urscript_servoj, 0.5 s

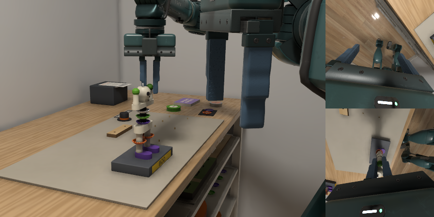R joints 95 60 -83 118 -82 99 -25, 393 -243 1023, 1 1 -100, -99 11 -1, 14. L joints 105 51 -80 123 -70 103 -105, 348 182 1084, 0 0 -100, 0 -100 0, 110. Torso joints 388. Base. Camera 471 535 1165, -13 -96 -24, -99 14 0
servoj([1.6590, 1.0458, -1.4424, 2.0596, -1.4370, 1.7211, -0.4331]) # right
rq_move(222) # right
servoj([1.8273, 0.8897, -1.3956, 2.1389, -1.2259, 1.7923, -1.8389]) # left
rq_move(0) # left
set_torso([0.388])
set_base([0.000, 0.000, 0.0000])

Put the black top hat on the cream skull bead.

servoj([1.6658, 1.0440, -1.4369, 2.0566, -1.4291, 1.7297, -0.4376]) # right
rq_move(187) # right
